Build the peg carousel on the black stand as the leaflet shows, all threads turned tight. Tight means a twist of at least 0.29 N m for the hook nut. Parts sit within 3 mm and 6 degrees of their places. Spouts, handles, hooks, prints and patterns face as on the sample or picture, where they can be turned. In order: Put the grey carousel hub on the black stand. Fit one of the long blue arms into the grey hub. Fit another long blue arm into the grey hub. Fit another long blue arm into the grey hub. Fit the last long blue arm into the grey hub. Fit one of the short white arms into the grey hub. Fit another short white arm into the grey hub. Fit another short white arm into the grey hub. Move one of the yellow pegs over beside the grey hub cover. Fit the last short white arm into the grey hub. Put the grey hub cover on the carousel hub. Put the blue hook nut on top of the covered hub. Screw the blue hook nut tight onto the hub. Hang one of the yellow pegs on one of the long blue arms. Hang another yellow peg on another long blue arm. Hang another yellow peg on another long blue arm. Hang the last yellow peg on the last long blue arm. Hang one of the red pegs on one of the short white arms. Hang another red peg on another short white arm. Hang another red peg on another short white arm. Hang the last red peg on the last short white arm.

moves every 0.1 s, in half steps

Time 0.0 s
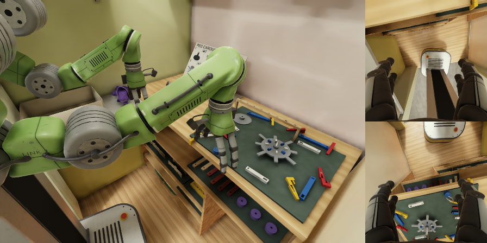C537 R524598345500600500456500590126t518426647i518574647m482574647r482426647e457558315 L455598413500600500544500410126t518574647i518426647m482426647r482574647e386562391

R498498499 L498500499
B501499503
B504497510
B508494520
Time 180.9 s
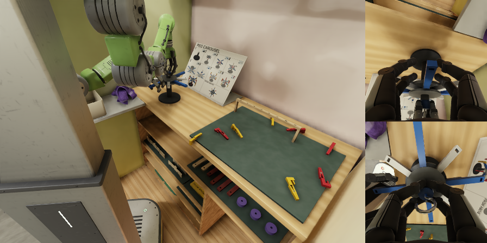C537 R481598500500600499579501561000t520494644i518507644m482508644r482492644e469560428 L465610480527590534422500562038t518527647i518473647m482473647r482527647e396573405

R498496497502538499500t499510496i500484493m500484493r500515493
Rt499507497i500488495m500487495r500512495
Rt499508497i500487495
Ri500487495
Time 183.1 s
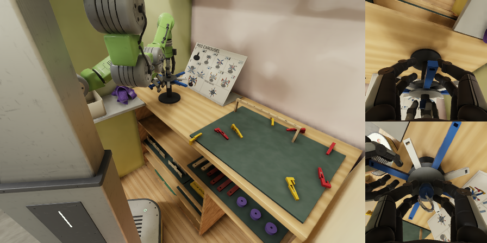C537 R480597500501600499520501598028t519478647i518522646m482522647r482478647e468555427 L465610480527590534422500562038t518527647i518473647m482473647r482527647e396573405

R498498497500392500500
R499498498500394500500
R499496498500394500500
R499498496500394500500
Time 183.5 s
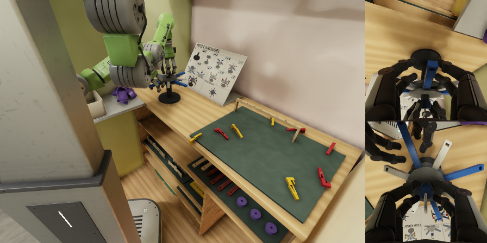C537 R480597500501600500443501582028t519478647i518522646m482522647r482478647e468552425 L465610480527590534422500562038t518527647i518473647m482473647r482527647e396573405

R498498497500394500500
R498498497500392500500
R499496498502392499500
R499498498500394500500
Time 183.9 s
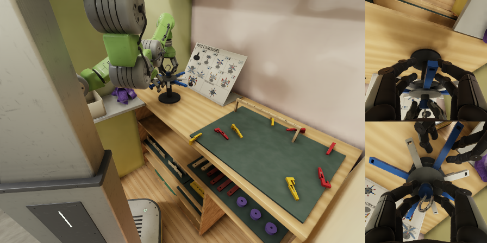C537 R481597500501600501401500514028t519478647i518522646m482522647r482478647e468548424 L465610480527590534422500562038t518527647i518473647m482473647r482527647e396573405

R498498497500394500500
R498498497500394500500
R498498497500394500500
R499498498502392499500
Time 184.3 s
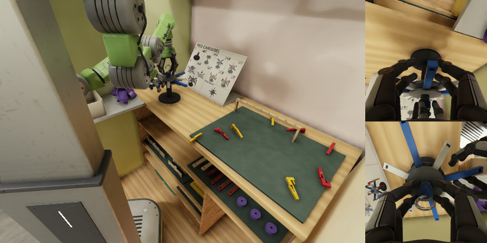C537 R480597500500600500421500439028t519478647i518522646m482522647r482478647e468545424 L465610480527590534422500562038t518527647i518473647m482473647r482527647e396573405

R498498497502392499500e501500502
R498498497500394500500
R499498498500394500500e502504506 Le501496502
R499496498500394500500
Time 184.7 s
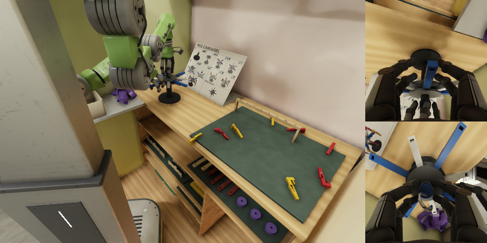C537 R480597500499600501490500400028t519478647i518522646m482522647r482478647e468544424 L465610480527590534422500562038t518527647i518473647m482473647r482527647e396573405

R499498496500392500500e500498503
R498498497502392499500e500502503
R499498498502396499500e500502503
R499498498500410500500e501500504
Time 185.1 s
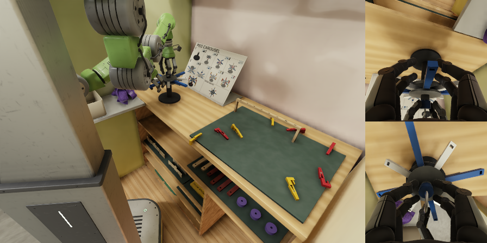C537 R480597500499600500565501424028t519478647i518522646m482522647r482478647e468544424 L465610480527590534422500562038t518527647i518473647m482473647r482527647e396573405

R498498497500432500500e501502504
R498498497500462500500
hold
hold
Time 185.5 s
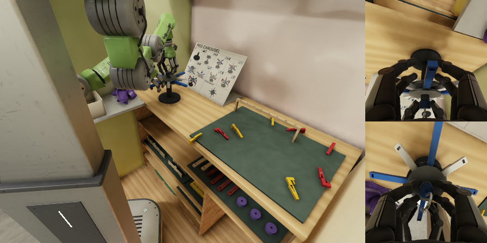C537 R480597499499600500586500449028t519478647i518522646m482522647r482478647e468544424 L465610480527590534422500562038t518527647i518473647m482473647r482527647e396573405

hold
Rt500506500i500495500m500495500r500505500
hold
Rt500506500i500495500r500505500
Rt500506500i500495500m500495500r500505500
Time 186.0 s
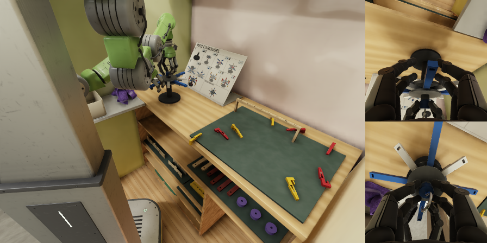C537 R480597499499600500586501449018t519484647i518518647m482518647r482482647e468544424 L465610480527590534422500562038t518527647i518473647m482473647r482527647e396573405

Rt500506500i500495500m500495500r500505500
Rt500505500i500495500m500495500r500505500
Rt500501499i500495500m500495500r500505500
Rt500504499i500496499m500497499r500503499
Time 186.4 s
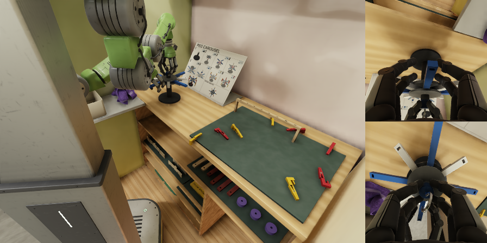C537 R480597500499600500586501449011t519488647i518515647m482513647r482487647e468544424 L465610480527590534422500562038t518527647i518473647m482473647r482527647e396573405

Rt500508496i500490495m500492496r500509496
Rt500510496i500489495m500491496r500510495
Rt500510495i500487494m500489495r500512494
R499496498502504499500t500511495i500485493m500488494r500512494
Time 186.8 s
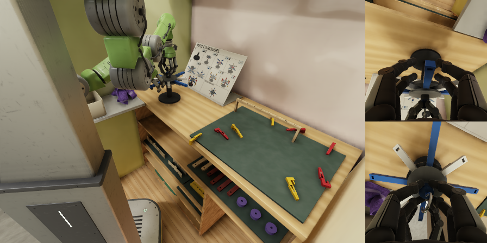C537 R480597500499600500586501449007t519490646i518513646m482510645r482490645e468544424 L465610480527590534422500562038t518527647i518473647m482473647r482527647e396573405

R499496498502514499500t499511495i500483493m500487494r500513494
R498498497500524500500m500488495r500512495
R498500497500546500500
R498502497500578500500i500484493m500489495
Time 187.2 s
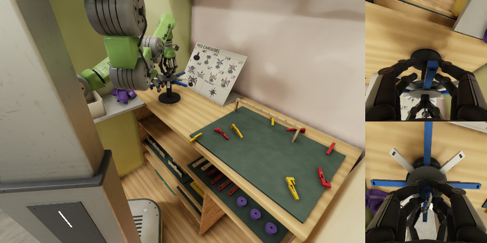C537 R480597500500600500574500432006t519490646i518512646m482509645r482491645e468546424 L465610480527590534422500562038t518527647i518473647m482473647r482527647e396573405

R499502498500600500500
R499502498500606500500t500513494i500482492m500487494r500513494
R499502498500606500500t500515493i500479490m500484492r500516492
R499502498500606500500t500516492i500477488m500482491r500518491
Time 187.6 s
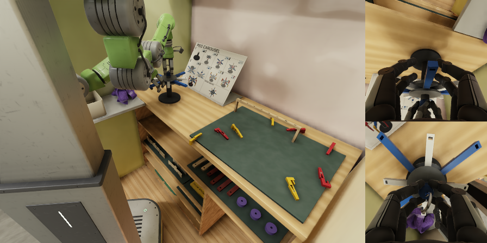C537 R480597500500600501505501400005t519491646i518512646m482508644r482493644e468550425 L465610480527590534422500562038t518527647i518473647m482473647r482527647e396573405

R499502498500608500500r500516492
R499502498500608500500m500484492r500514493
R499500498500606500500
R499500498500606500500
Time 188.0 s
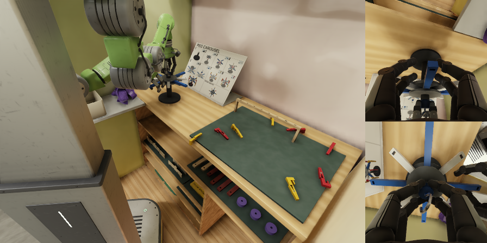C537 R480597500501600501431501427004t520492645i518512645m482507644r482494644e468555426 L465610480527590534422500562038t518527647i518473647m482473647r482527647e396573405

R499500498501608502500
R500500497501608502500
R500500497500606500500e502508506
R500500497500606500500e500500503
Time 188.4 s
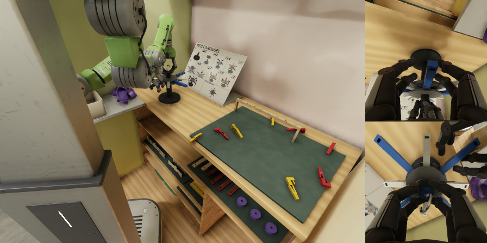C537 R481597500500600500400500500004t520492645i518512645m482507644r482494644e468558427 L465610480527590534422500562038t518527647i518473647m482473647r482527647e396573405

R500500497500608500500e501498502
R499500496500608500500e501500502
R499500496500608500500e501502502
R499500496500606500500e501502502
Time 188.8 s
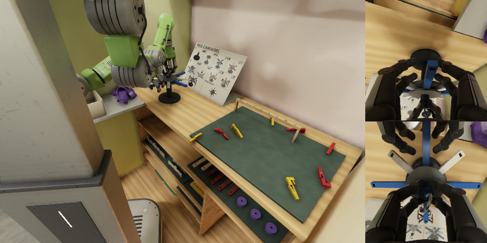C537 R481598500500600500431500573004t520492645i518512645m482507644r482494644e468558427 L465610480527590534422500562038t518527647i518473647m482473647r482527647e396573405

R499500496500606500500e501500502
R498502497502606499500t498515493i501477488m501485493r501514494e500498500
R498502497502608499500e500498500
R498500494500608500500e502502503
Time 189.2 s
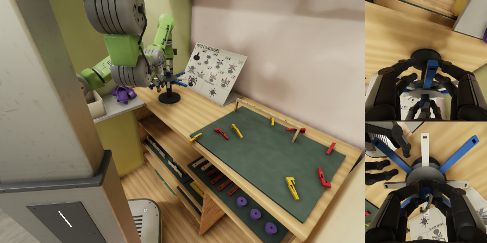C537 R481598500501600500505500600004t519491645i518511645m482507644r482494644e468557427 L465610480527590534422500562038t518527647i518473647m482473647r482527647e396572405

R496502495500608500500
R498502497500606500500
R498502497500596500500
R498502497500580500500
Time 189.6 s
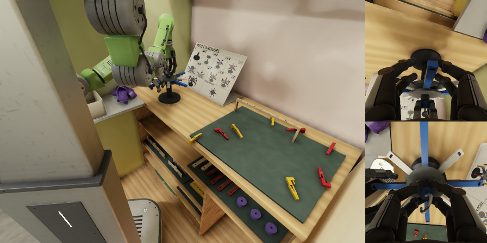C537 R481598500500600500574500567004t519492646i518511645m482507644r482494644e469560428 L465610480527590534422500562038t518527647i518473647m482473647r482527647e396573405

R498500497500554500500
R498500497500524500500i501477488m501485492r501513493
R498502497500506500500
hold
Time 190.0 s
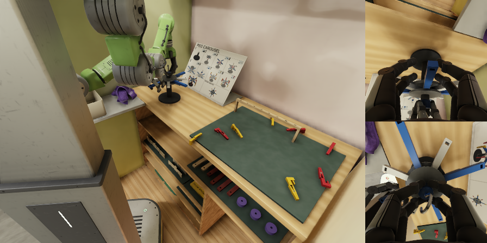C537 R481598500500600500588500547004t519492646i518511645m482507644r482494644e469562428 L465610480527590534422500562038t518527647i518473647m482473647r482527647e396573405

Ri501477488m501485493r501513494
Rt499508497i501488495m501492497r501507498
Rt499500500i500499500m500499500r500501500
Rt500499500i500501500m500501500r500499500
Rt500499500i500501500m500502500r500499500
Rt500498499i500501499m500502499r500498499
Rt500497500i500502500m500503500r500497500
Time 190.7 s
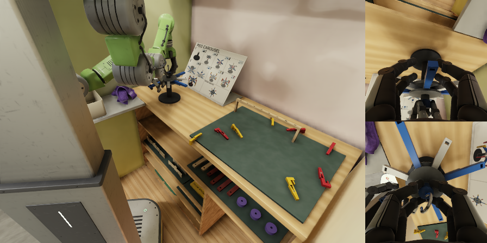C537 R481598499500600500588500547009t520489646i518514645m482509644r482492644e469562428 L465610480527590534422500562038t518527647i518473647m482473647r482527647e396573405

Rt499489500i500509500m500511501r500488501
R496500498t499487501i500511501m500514502r500484502
Rt499488501i500509501m500511502r500482503
Rt499497501i500502501m500505502r500491502
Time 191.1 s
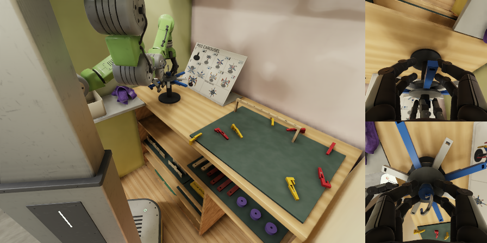C537 R481598500500600500588500547032t519476647i518524646m482522646r482477646e469562428 L465610480527590534422500562038t518527647i518473647m482473647r482527647e396573405

Rm500501501r500499501
R498496497500498500500
R498494497500490500500i500498500e500488500 Le501500502
R498494497500478500500i500499500
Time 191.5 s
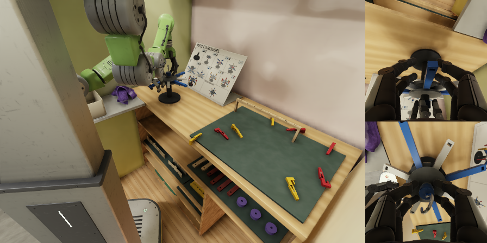C537 R481598499500600499585500552029t518478647i518522647m482522647r482478647e469561428 L465610480527590534422500562038t518527647i518473647m482473647r482527647e396573405

R498496497500452500500
R499496498502416499500
R497496500502396499500
R498498497500390500500
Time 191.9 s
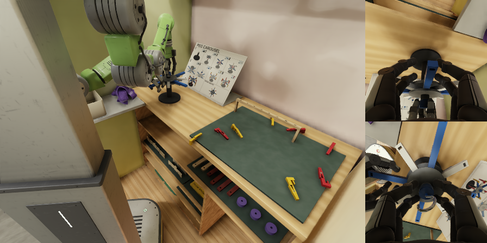C537 R480597500500600500537500593028t518478647i518522647m482522647r482478647e468558427 L465610480527590534422500562038t518527647i518473647m482473647r482527647e396573405

R498498497500388500500
R498498497500390500500
R498498497499390498500
R498498497500388500500
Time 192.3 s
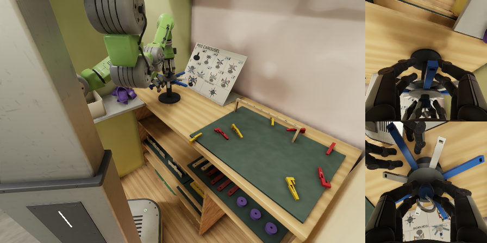C537 R480597499501600500455500589028t518478647i518522647m482522647r482478647e468555426 L465610480527590534422500562038t518527647i518473647m482473647r482527647e396573405

R499498498500388500500
R499498498500390500500
R498498497500390500500
R498498497502388499500
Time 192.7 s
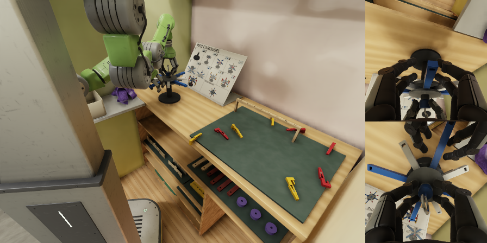C537 R480597500500600500403500526028t518478647i518522647m482522647r482478647e468551425 L465610480527590534422500562038t518527647i518473647m482473647r482527647e396573405

R498498497502388499500
R498498497500388500500
R499498498500390500500
R499496498500390500500
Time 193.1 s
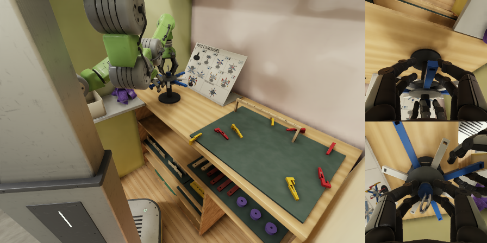C537 R480597500499600501417500445028t518478647i518522647m482522647r482478647e468547424 L465610480527590534422500562038t518527647i518473647m482473647r482527647e396573405

R498498497502388499500
R499498496502388499500
R498498497500388500500e501496504
R499496498500388500500
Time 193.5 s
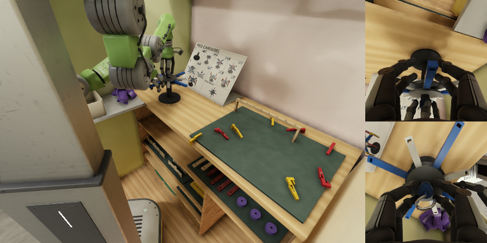C537 R480597499499600500487500401028t518478647i518522647m482522647r482478647e468545423 L465610480527590534422500562038t518527647i518473647m482473647r482527647e396573405

R499498498502388499500e501504504 Le500494503
R499498498502390499500
R498500497499398498500e501500504
R498498497500416500500
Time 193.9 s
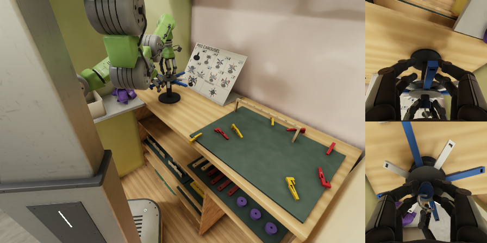C537 R480598499500600500561500421028t518478647i518522647m482522647r482478647e468544424 L465610480527590534422500562038t518527647i518473647m482473647r482527647e396573405

R498498497500444500500
R499496498500476500500e500504503 Le501496502
R499496498
R499498498502500499500
